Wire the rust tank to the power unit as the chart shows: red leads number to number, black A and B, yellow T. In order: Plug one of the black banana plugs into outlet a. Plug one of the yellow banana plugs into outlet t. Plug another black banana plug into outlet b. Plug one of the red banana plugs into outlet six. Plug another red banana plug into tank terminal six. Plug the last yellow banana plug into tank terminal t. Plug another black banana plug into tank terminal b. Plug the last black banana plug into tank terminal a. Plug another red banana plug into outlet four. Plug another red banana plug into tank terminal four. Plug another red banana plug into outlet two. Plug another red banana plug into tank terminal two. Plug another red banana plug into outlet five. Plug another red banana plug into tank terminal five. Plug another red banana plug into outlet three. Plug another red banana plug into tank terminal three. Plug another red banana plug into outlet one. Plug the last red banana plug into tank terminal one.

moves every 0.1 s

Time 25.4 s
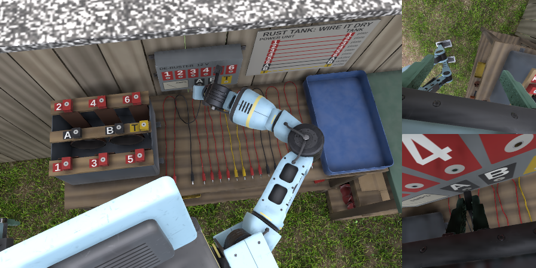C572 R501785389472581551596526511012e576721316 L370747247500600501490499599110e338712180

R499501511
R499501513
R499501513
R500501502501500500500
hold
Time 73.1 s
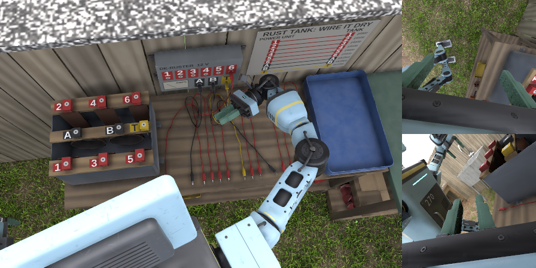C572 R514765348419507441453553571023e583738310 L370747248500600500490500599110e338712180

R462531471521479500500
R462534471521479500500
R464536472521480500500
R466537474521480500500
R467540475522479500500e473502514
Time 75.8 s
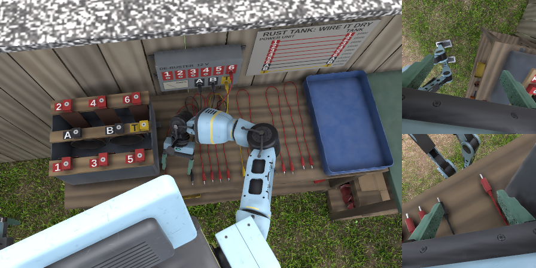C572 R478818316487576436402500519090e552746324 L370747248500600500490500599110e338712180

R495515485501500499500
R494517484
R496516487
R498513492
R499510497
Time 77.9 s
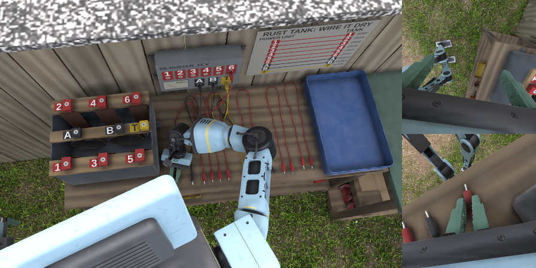C572 R476828309488577437402500519012e549752324 L370747248500600500490500599110e338712180

R505494501
R510487501501500501500
R515480502502499502500e519483499
R516470503506498505500
R514461505513495509500
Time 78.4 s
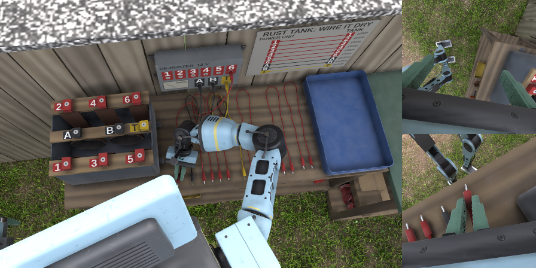C572 R482819310485579441402495518012e558745323 L370747248500600500490500599110e338712180

R510454508518493512500
R505449512521491514500
R500447516524490515500
R495447520524489515500
R491447524524489514500
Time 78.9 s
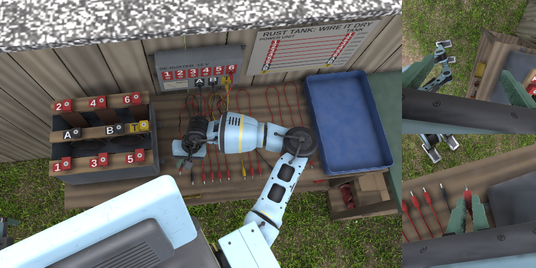C572 R483791317470591473406467493012e576731316 L370747247500600500490500599110e338712180

R488448527524488512500e508480495
R484450530523488511500
R481451532522488510500
R479455534522488509500
R476456536522488509500
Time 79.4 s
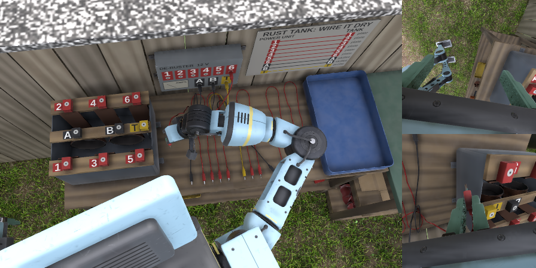C572 R474763334453588504420460455012e576723316 L370747247500600500490500599110e338711180

R474460537520488507500e485488508
R472462539520488506500e479488510
R469466542519488506500e479491510
R468471543519488506500
R467480544519487505500
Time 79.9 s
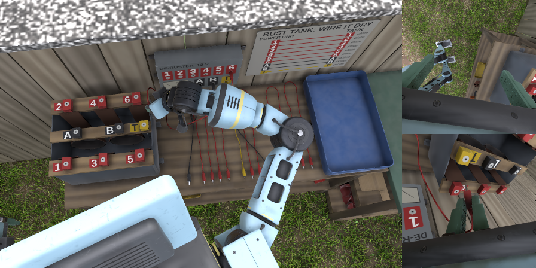C572 R459744356440577522438474426012e564717322 L370747247500600500490500599110e338712180

R466492544519487505500
R468509540518487504500
R475525531516489502500
R484534521512492501500
R491535513508495501500e495515502
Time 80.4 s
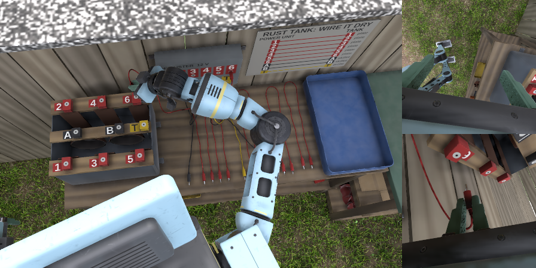C572 R444749374431566530458496409012e552724326 L370747248500600500490500599110e338712180

R496529508504497500500
R499519506
R499511503500500500500
R499504501
hold
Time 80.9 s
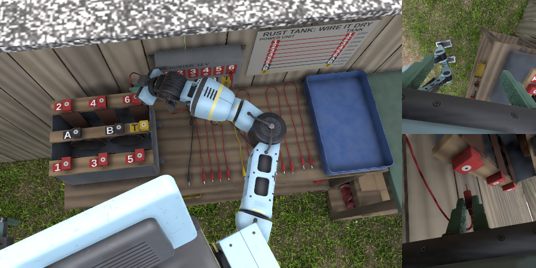C572 R442759377430564530460500408012e551728327 L370747248500600500490500599110e338712180

hold
hold
hold
hold
hold
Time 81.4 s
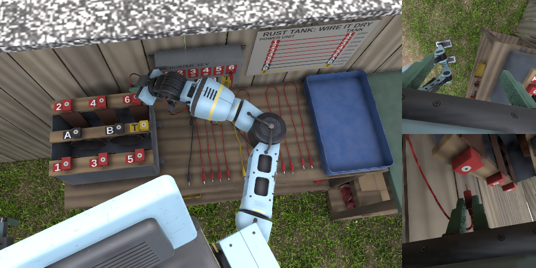C572 R442759377430564530460500408012e551728327 L370747248500600500490500599110e338712180

hold
hold
hold
hold
hold
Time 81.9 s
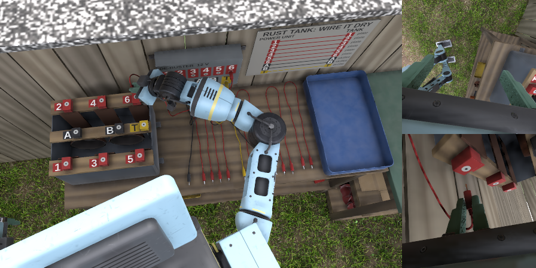C572 R442759377430564530460500408012e551728327 L370747248500600500490500599110e338712180

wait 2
R501501500
R501502499
R501504498
R500505498
R501505498500500501500
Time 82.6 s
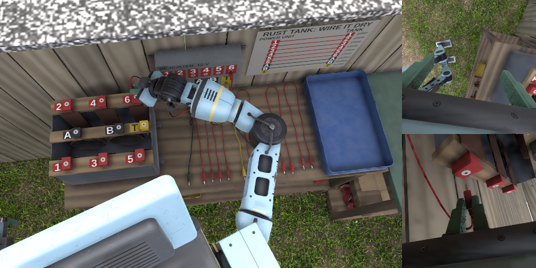C572 R443760376430564530460499408012e551729326 L370747248500600500490500599110e338712180

R501505498
R501505498
R501505498
R501505499
R501505499
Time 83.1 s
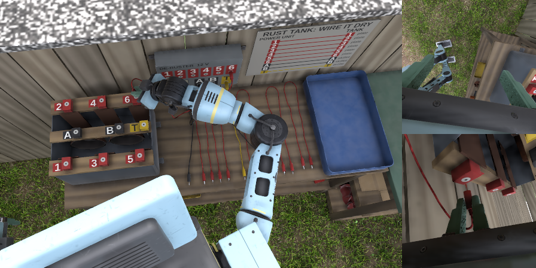C572 R443763376429564530460499408012e552730326 L370747248500600500490500599110e338712180

R500505499
R500505499
R500506499
R500506500
R500506500
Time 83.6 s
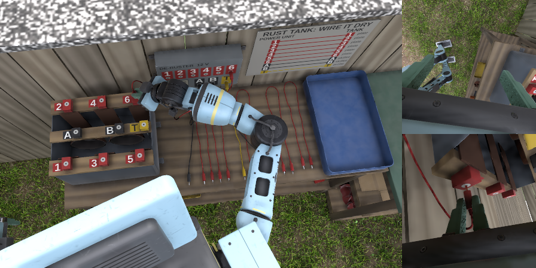C572 R443766375429563530460499408012e553731326 L370747247500600500490500599110e338712180

R500507501
R500508501
R500510501500501499500
R501509500
R501511501
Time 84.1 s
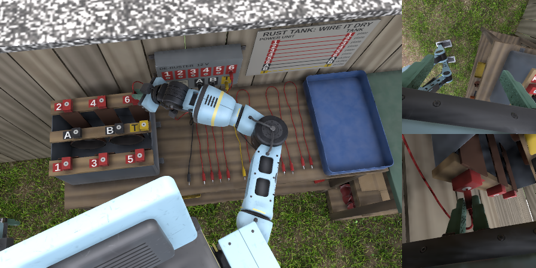C572 R443767375428562532459500409012e553732326 L370747247500600501490500599110e338712180

R500513501
R500515501
R500516501
R501513501
hold
R501514501
hold
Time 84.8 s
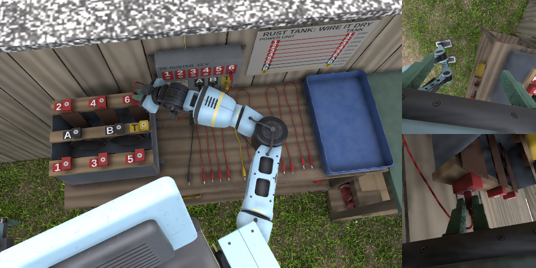C572 R443768375428561532460500409012e553733326 L370747247500600501490499599110e338712180

hold
R500507501
R500502501
R501501500
R501501500
hold
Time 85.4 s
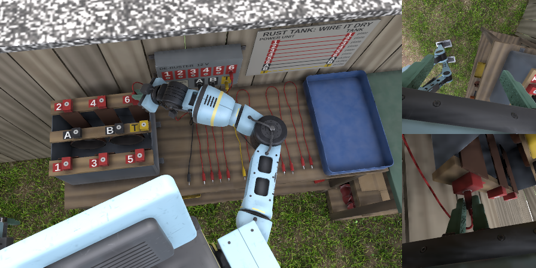C572 R443768375429563531459500409012e553733326 L370747247500600500490500599110e338712180

hold
R501501500500500499511
hold
hold
R500499500
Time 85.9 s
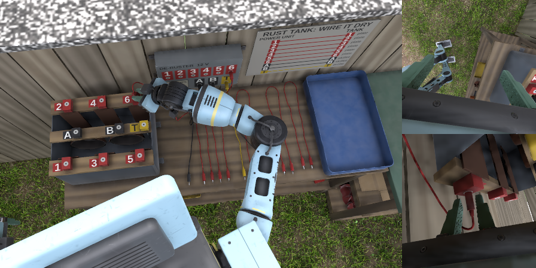C572 R443769375430564531459500409023e553733326 L370747248500600500490500599110e338712180

hold
R502496499
R507491497
R513482494498500501500
R518474492494501503500
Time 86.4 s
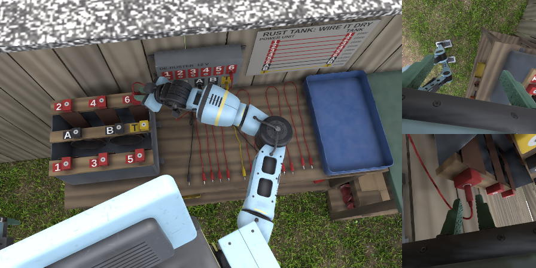C572 R447763373429564530459497409023e556731325 L370747248500600500490500599110e338712180

R523465489488502505500e521487493
R528461487482502506500e524487491
R536465484478502507500e530492487
R544474481475502507500
R550485479475502504500
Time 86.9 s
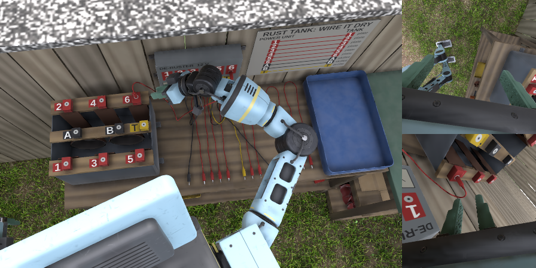C572 R467745365423563510457460419023e571726319 L370747248500600500490500599110e338711180

R553497477476501501500
R554508476478500499500
R553516477480500497500
R552522477481500494500
R551527477482501492500
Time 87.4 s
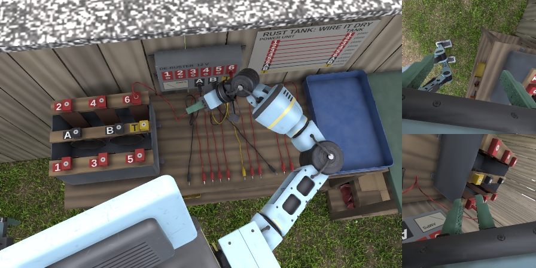C572 R496752353426566487452435440023e588728307 L370747248500600500490500599110e338711180

R549532478483501489500
R548535478484501487500
R545538479485501486500
R544541479486501484500
R542543480487502481500
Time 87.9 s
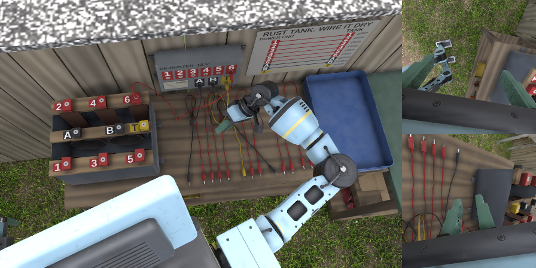C572 R521772341444577469434436461023e597729297 L370747247500600500490500599110e338711180

R540545480487503479500
R536547480488503478500
R534549481489504476500
R529549483490504473500
R525550483490505472500e489508514
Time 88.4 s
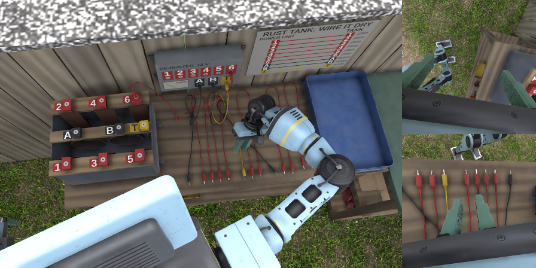C572 R538796332475586455411462477023e598732296 L370747247500600500490500599110e338711180

R519548486491505472500
R513542489493505474500
R508531491495503480500
R504519495498502488500
R501509498499501494500
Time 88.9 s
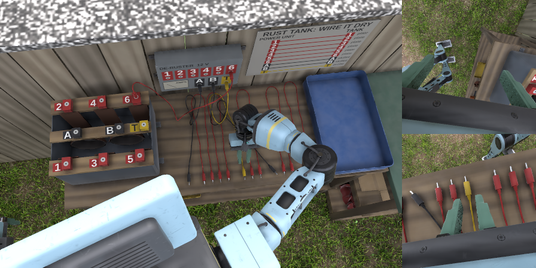C572 R545816326507584446401499487023e590738304 L370747248500600500490500599110e338712180

hold
hold
hold
R502508492501500501500
R503517485
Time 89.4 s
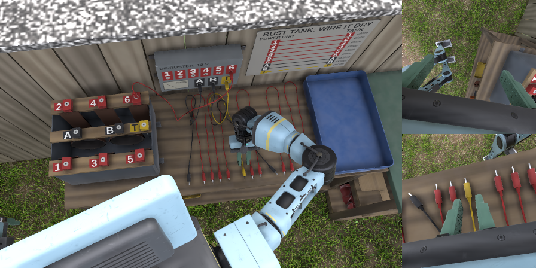C572 R545818325507584446401500487023e590738304 L370747248500600500490500599110e338712180

R504521483
R503521487
R502517492
R501512496
hold
